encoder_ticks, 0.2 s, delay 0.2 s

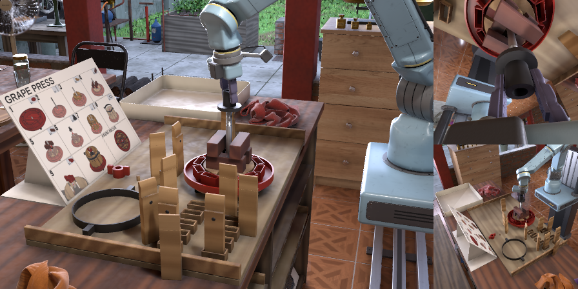R joints -54 33 -50 104 2 74 -69, 498 133 251, -10 -10 -99, 69 -72 0, 31. Torso joints 583. Base. Camera 167 1302 621, 28 -88 -37, -95 -30 0
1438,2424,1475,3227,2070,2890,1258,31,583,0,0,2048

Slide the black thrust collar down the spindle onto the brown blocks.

1440,2435,1476,3234,2087,2872,1255,0,583,0,0,2048
